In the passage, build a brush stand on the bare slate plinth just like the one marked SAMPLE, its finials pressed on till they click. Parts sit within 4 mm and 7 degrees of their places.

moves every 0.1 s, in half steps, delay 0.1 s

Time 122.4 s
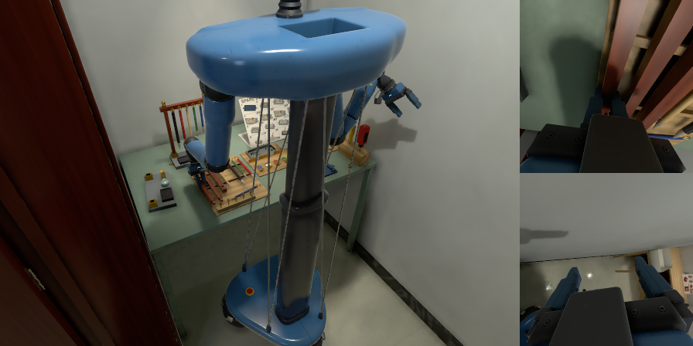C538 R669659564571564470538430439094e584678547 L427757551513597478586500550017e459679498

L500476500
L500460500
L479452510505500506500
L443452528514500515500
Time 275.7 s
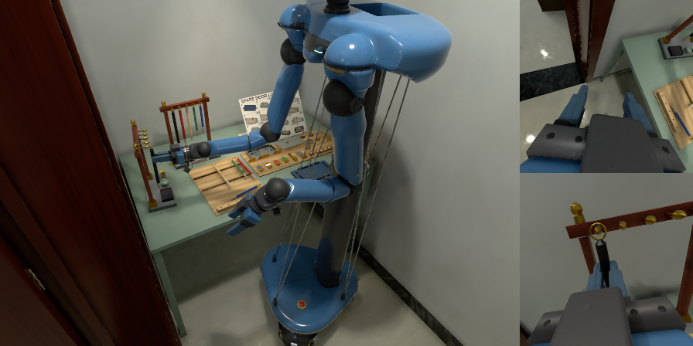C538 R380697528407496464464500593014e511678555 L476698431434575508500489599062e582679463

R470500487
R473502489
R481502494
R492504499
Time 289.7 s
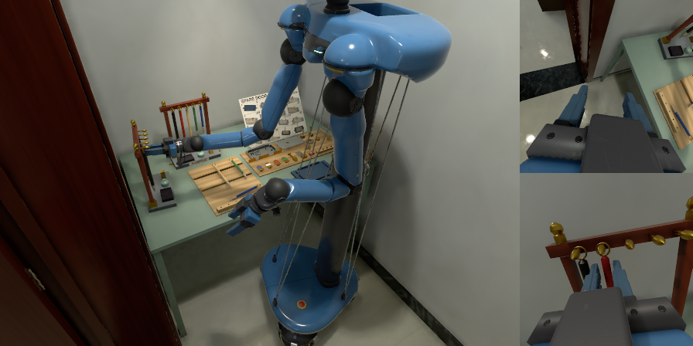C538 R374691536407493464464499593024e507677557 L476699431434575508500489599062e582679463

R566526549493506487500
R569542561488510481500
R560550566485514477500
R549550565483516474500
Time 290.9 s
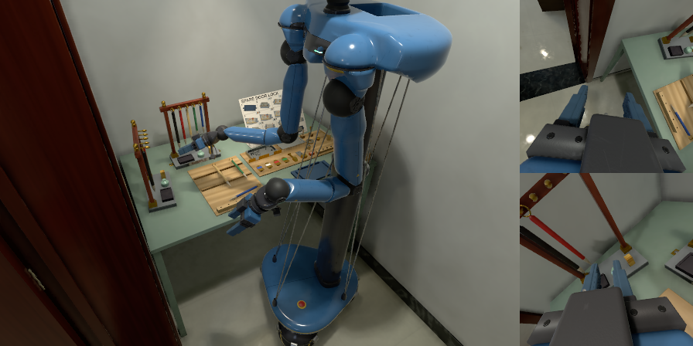C538 R403714567410542485501535594024e533682557 L476698431434575508500489599062e582679463

R519522528496516466500
R523524528497518468500
R525522527497520468500
R527524525495520468500
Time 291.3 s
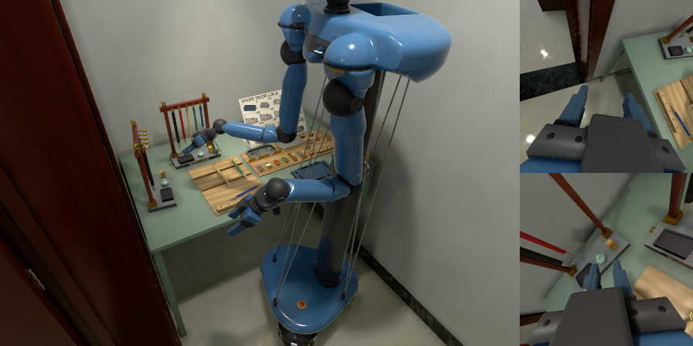C538 R408719573422563494522535591024e531682558 L476699431434575508500489599062e582679463

R529524525495520470500
R531526523495522470500
R534528520493522471500
R538528518493522471500
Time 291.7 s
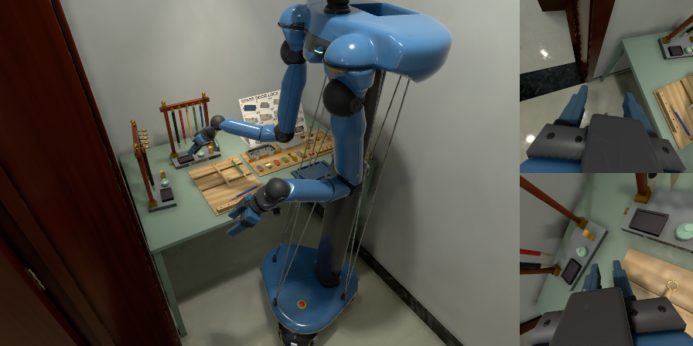C538 R414725579439579503544531584024e528681558 L476699431434575508500489599062e582679463

R540528518493522471500
R542528514493522471500
R543528511493522471500
R547528509491520471500
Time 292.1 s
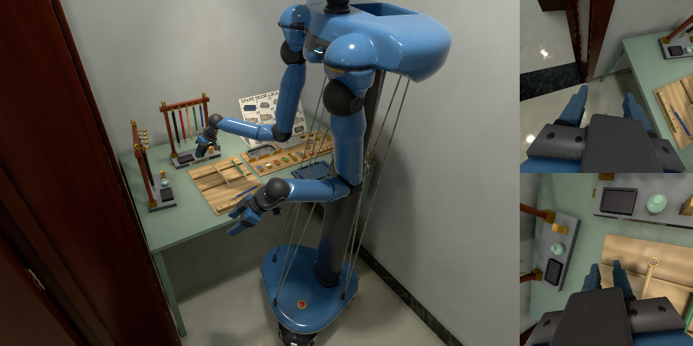C538 R424731582458591506564524573024e525681559 L476699431434575508500489599062e582679463

R549526507491520471500
R551526505491520471500
R551526503491520471500
R552526500493520471500
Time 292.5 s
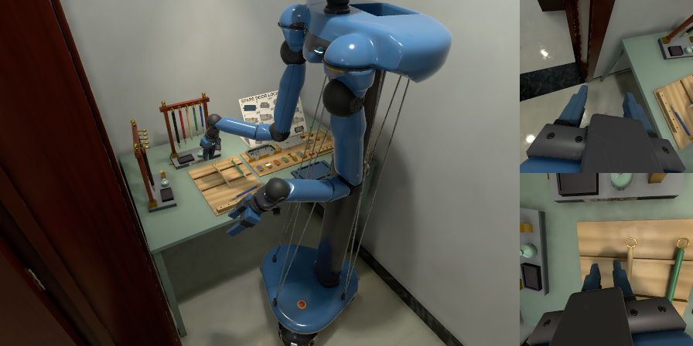C538 R435737583480598504578513561024e523681560 L476699431434575508500489599062e582679463

R554528496491518469500
R542528495491514477500
R518526498497506488500
R506520499
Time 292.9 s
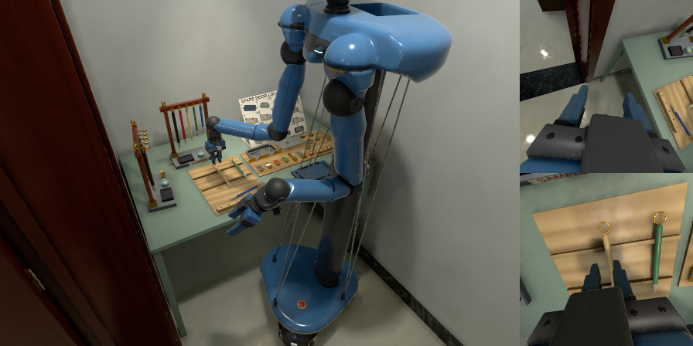C538 R444744583499600500586501550024e521681561 L476699431434575508500489599062e582679463

hold
R500500498
hold
hold
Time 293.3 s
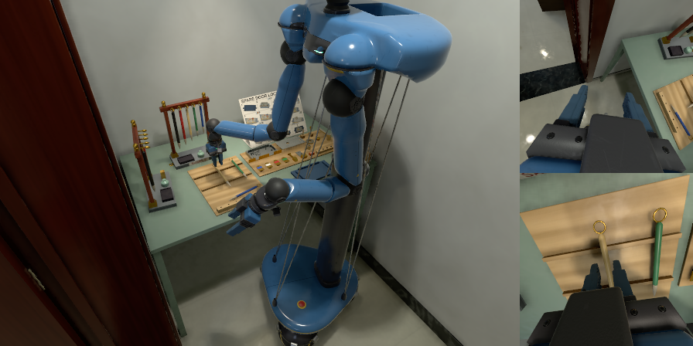C538 R444745583500600500586500551024e521681561 L476699431434575508500489599062e582679463

R500502500500500500513
R498504500
R498504500
R500506500
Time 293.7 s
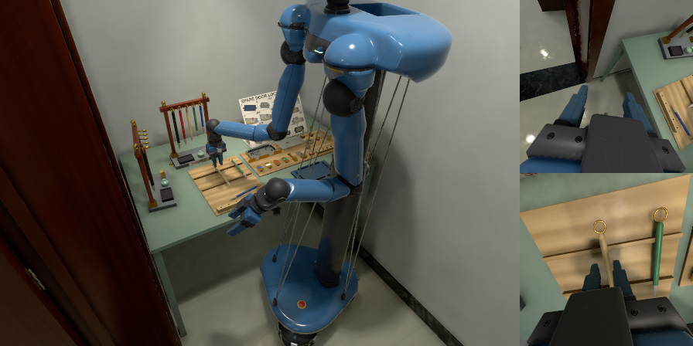C538 R444746583500600500586500551024e521680561 L476699431434575508500489599062e582679463

R500510500
R500514500
R500520500
R500528500
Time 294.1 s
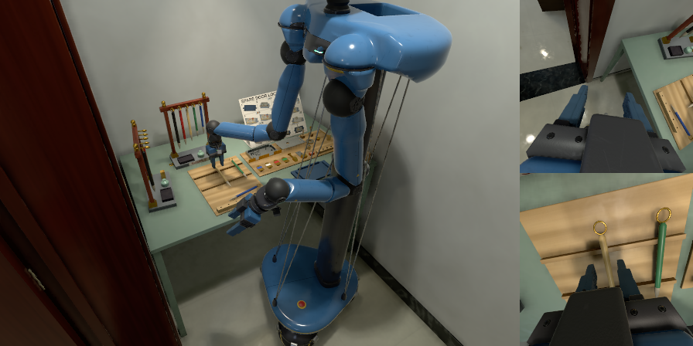C538 R444748583500600500586500551037e520680561 L476699431434575508500489599062e582679463

R500532500
R500530500
R500524500
R500518500
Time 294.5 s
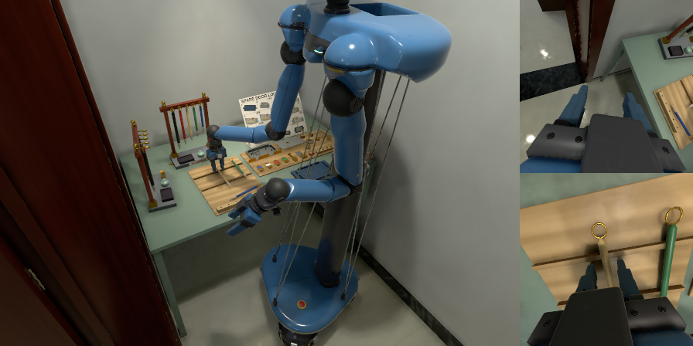C538 R444755583500600500586500551037e519680561 L476699431434575508500489599062e582679463

hold
R502502500
hold
hold
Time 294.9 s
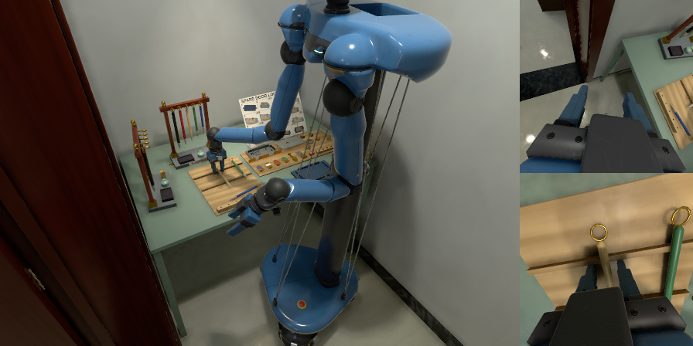C538 R444757583500600500586500551037e519680561 L476699431434575508500489599062e582679463

hold
R500500500500500500463
hold
hold
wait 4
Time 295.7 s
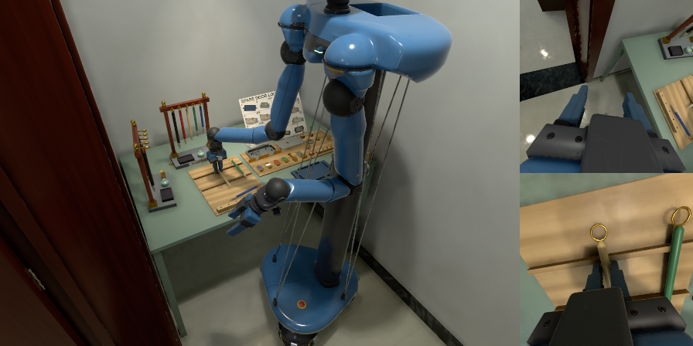C538 R444757583500600500586500551011e519680561 L476699431434575508500489599062e582679463

hold
R500498500
R500492500
R500482500
R502468500
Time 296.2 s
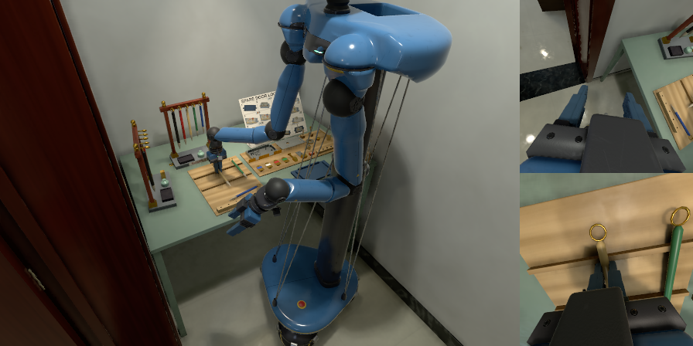C538 R444756583500600500586500551011e519680561 L476699431434575508500489599062e582679463

R498458500500500502500
R479462496500494514500
R459470490499486526500
R453476489499484530500
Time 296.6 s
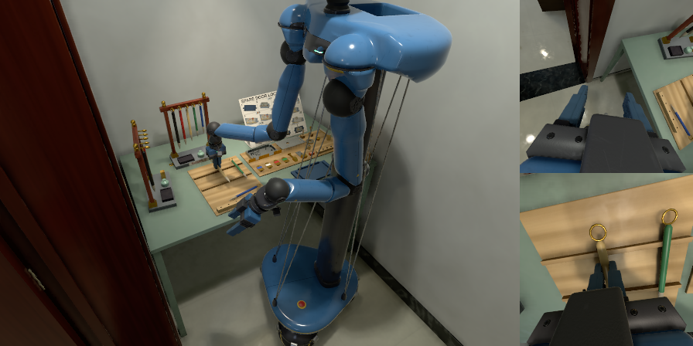C538 R441748582493600500584506554011e522681560 L476699431434575508500489599062e582679463

R455478489499484532500
R455476489499482532500
R458474486499482532500
R460472486501482532500
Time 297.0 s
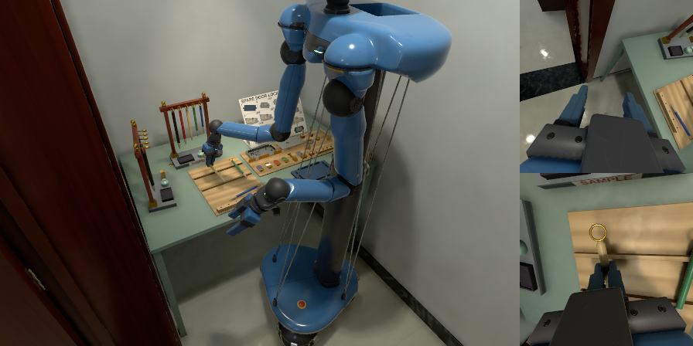C538 R431743579469595497572525564011e526681559 L476699431434575508500489599062e582679463

R460470486503482532500
R462468486503482532500
R466468488503482532500
R468466487505482530500
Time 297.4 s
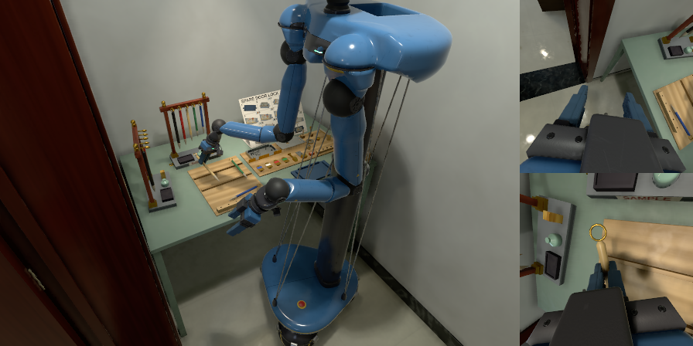C538 R422736576448585493555539574011e530682558 L476699431434575508500489599062e582679463

R470466487507482529500
R470464487507482531500
R473464489507482531500
R475466489509484529500
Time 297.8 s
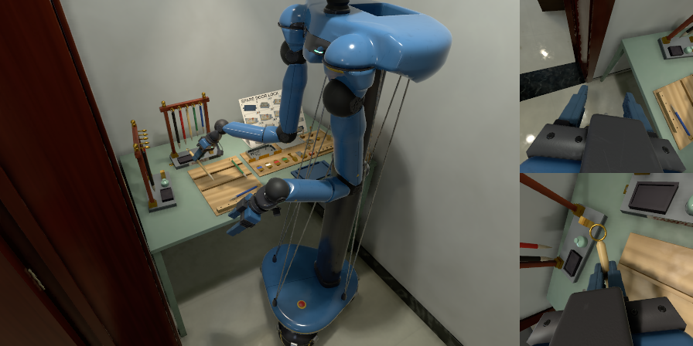C538 R415728574431572489534545582011e533682557 L476699431434575508500489599062e582679463

R477466488511484529500
R476468486511482531500
R474468487511482531500
R474470487513484529500
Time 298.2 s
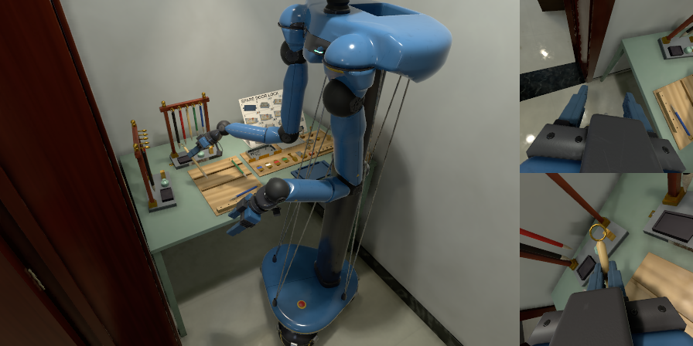C538 R410721571418555484512543589011e534682557 L476699431434575508500489599062e582679463

R474472485513484529500
R472474483513484529500
R468474481513484529500
R465470478513484531500
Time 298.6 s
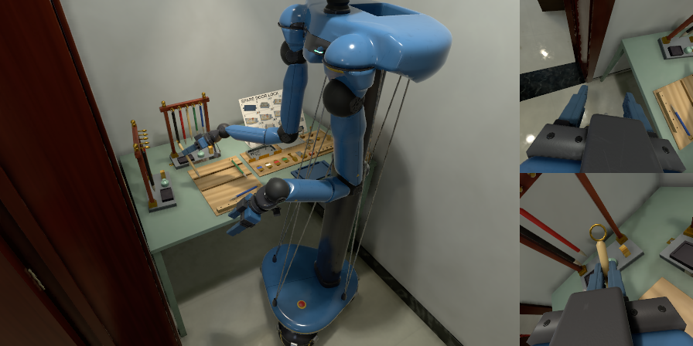C538 R404715567410538479492534594011e532682558 L476699431434575508500489599062e582679463

R465468474515484531500
R463464470515486531500
R462460466513488531500
R462456462513488531500
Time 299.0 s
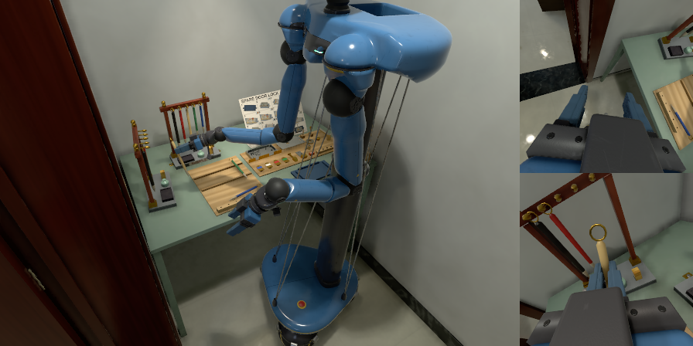C538 R395708561406520472476520595011e526681559 L476699431434575508500489599062e582679463

R457454458515488531500
R447456454515490527500
R436462453513492523500
R444478464507496513500
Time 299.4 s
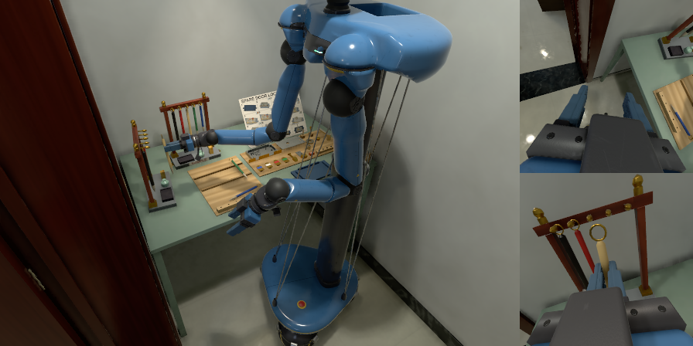C538 R385698552406503465465504594011e515679560 L476698431434575508500489599062e582679463

R460492480
R481498492
R496498496
R502500500
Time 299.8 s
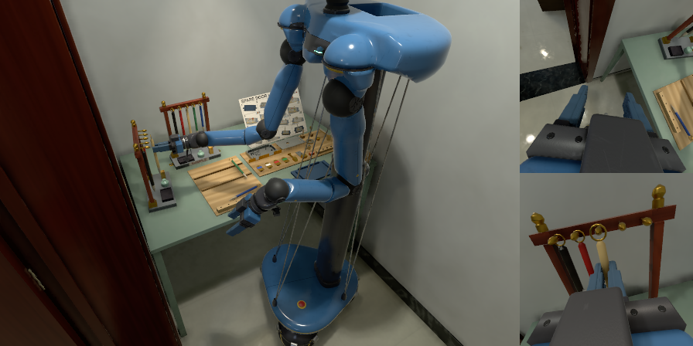C538 R377696548407500464464500593011e509678560 L476699431434575508500489599062e582679463

hold
R500500500500500502500
R496498496499498508500
R491496495498500514500
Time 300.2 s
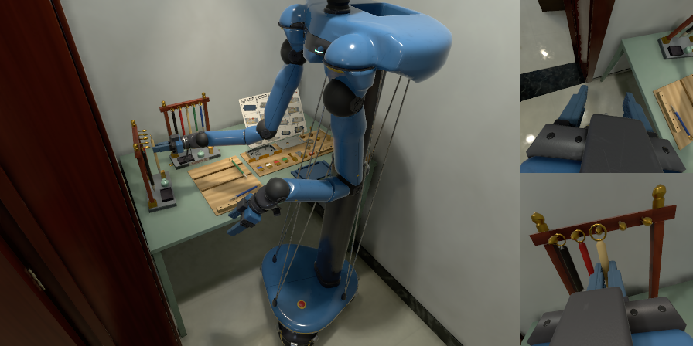C538 R377696548407499464464500593011e508677560 L476698431434575508500489599062e582679463

R485496496
R481498494
R475496493
R473498489
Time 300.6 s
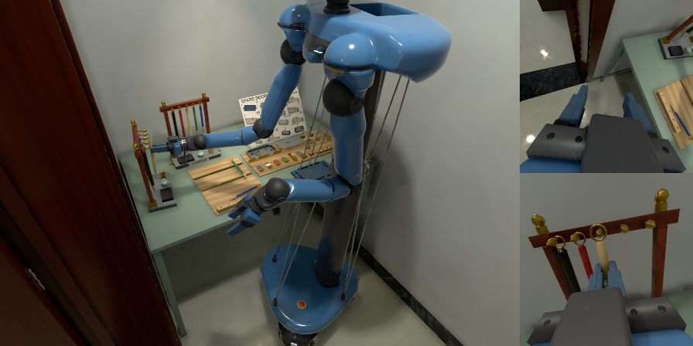C538 R373696546407493465465499593011e503676560 L476699431434575508500489599062e582679463

R470500487
R473502489
R481504492
R492506497
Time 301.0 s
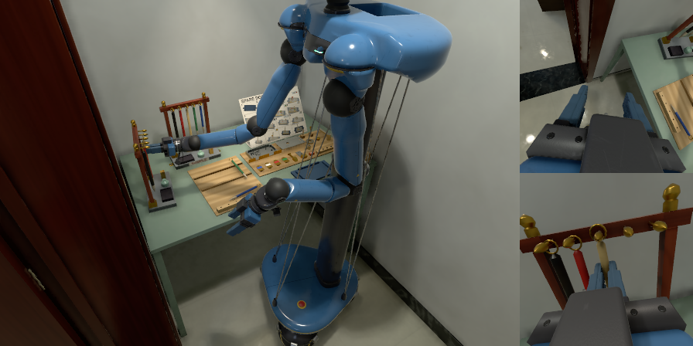C538 R367696544407493465465499593011e497673559 L476699431434575508500489599062e582679463

R498506500
hold
hold
R500500500
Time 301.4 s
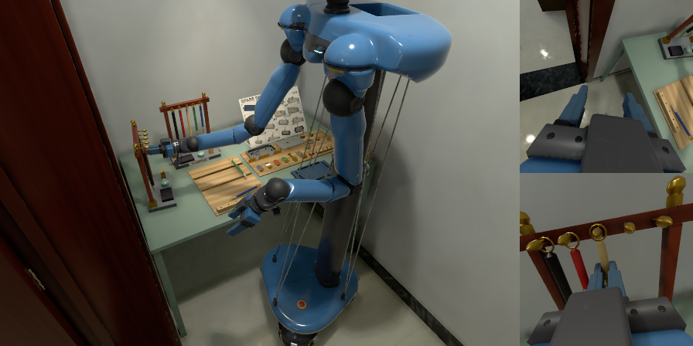C538 R366697544407493465465499593011e496672559 L476699431434575508500489599062e582679463

hold
hold
R500500500500500500518
hold
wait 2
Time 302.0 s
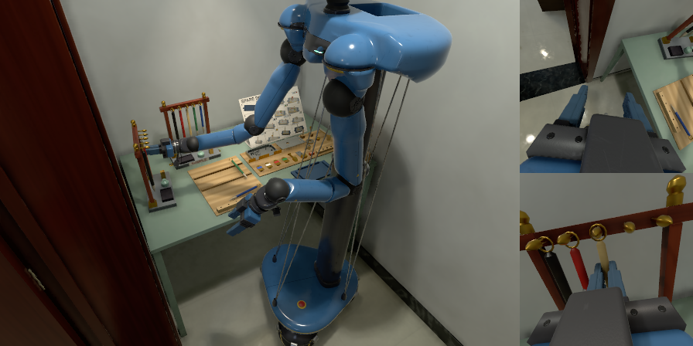C538 R366697544407493465465499594019e496672559 L476699431434575508500489599062e582679463

hold
hold
R502500500
R513500505
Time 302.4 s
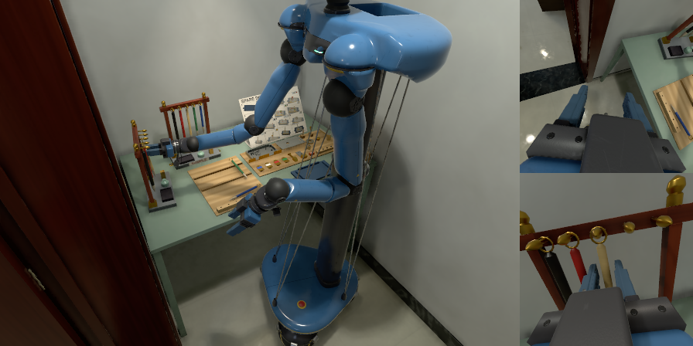C538 R366697544407493465465499594029e496672559 L476699431434575508500489599062e582679463

R523500510
R536502514
R548504519498500500500
R564516533493502495500
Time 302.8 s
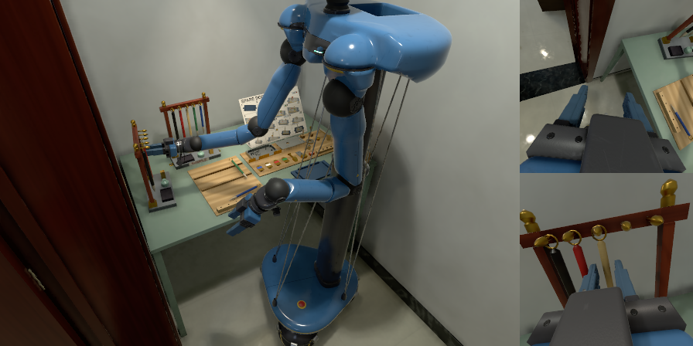C538 R372698546407493465465499594029e504676560 L476699431434575508500489599062e582679463

R576530550487504487500
R573542558482508480500
R563546560481510474500
R555548558483514472500
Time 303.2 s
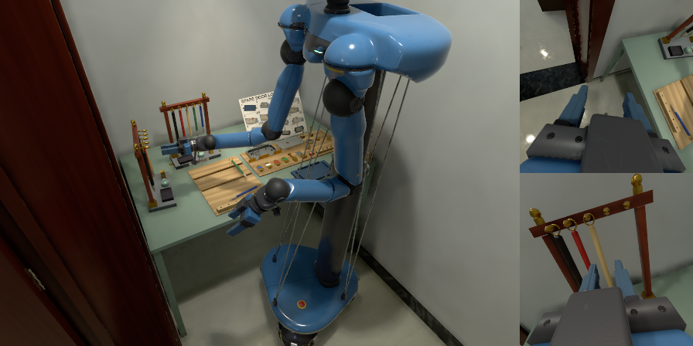C538 R388705557405501469470513594029e520680560 L476698431434575508500489599062e582679463

R548548555485516469500
R546544551489516469500
R548540549491518469500
R549538541493516469500
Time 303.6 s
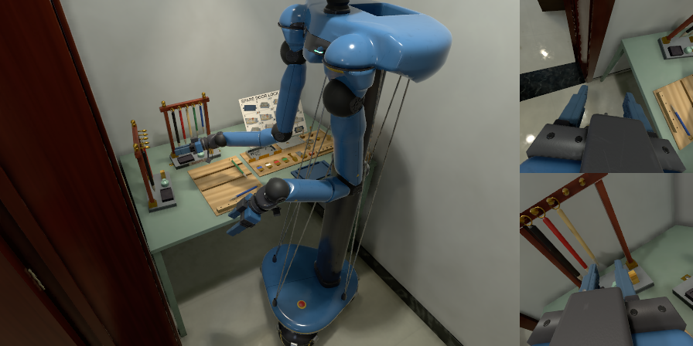C538 R398714568404518478483527595029e528681559 L476699431434575508500489599062e582679463

R548536533492514467500
R545536527490514465500
R545536523490512465500
R545538523490512465500
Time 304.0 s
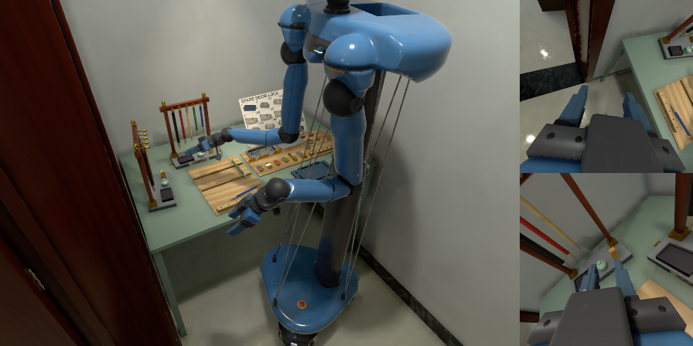C538 R410723576411544487504536593029e536682557 L476698431434575508500489599062e582679463

R545538521490514467500
R545536521492514467500
R549534523492514467500
R551532523490516467500
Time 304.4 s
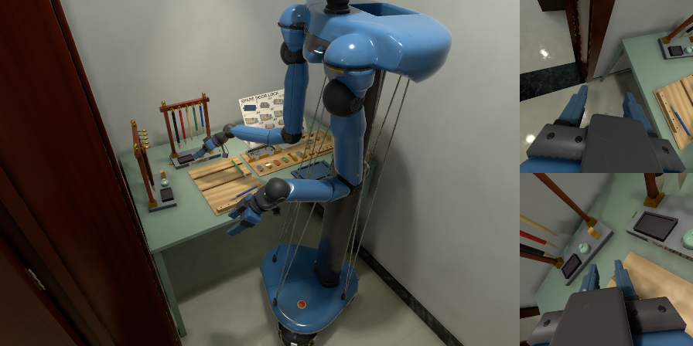C538 R420732581424564492523538589029e538682556 L476699431434575508500489599062e582679463

R551530523492516467500
R551526523493516469500
R553524522493518469500
R555520522495520468500
